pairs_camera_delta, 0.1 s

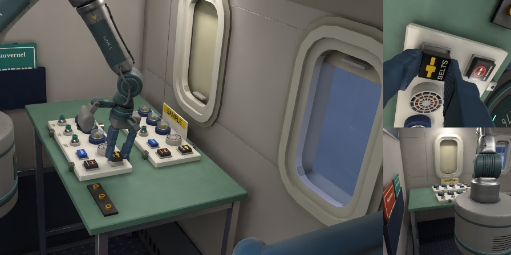R -253 85 1457, -29 88 37, -83 -5 -55, 35. Base. Camera 755, 9 -91 -41

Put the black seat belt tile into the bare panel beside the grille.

position x=-2 y=+6 z=+2 grip=-4 | base forward=+0 left=+0 turn_left=+0.0
